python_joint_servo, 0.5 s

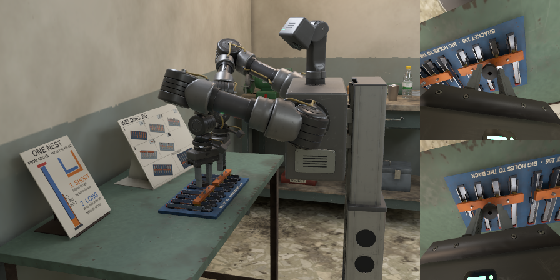R joints 118 20 -122 131 -57 6 -160, 398 -163 89, 0 0 -100, 7 100 1, 33. L joints 108 4 -107 114 -69 11 161, 421 34 88, 0 1 -100, 61 80 1, 33. Torso joints 704. Base. Camera 31 1637 655, 21 -95 -24, -98 -21 -3
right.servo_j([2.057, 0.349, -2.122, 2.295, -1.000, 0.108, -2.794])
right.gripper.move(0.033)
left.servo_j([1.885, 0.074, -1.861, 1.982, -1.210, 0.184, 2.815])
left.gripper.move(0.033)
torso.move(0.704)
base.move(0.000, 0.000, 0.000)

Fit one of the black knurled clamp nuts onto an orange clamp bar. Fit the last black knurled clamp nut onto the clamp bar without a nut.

right.servo_j([2.050, 0.350, -2.124, 2.303, -1.000, 0.099, -2.816])
right.gripper.move(0.027)
left.servo_j([1.876, 0.067, -1.862, 1.973, -1.210, 0.182, 2.826])
left.gripper.move(0.027)
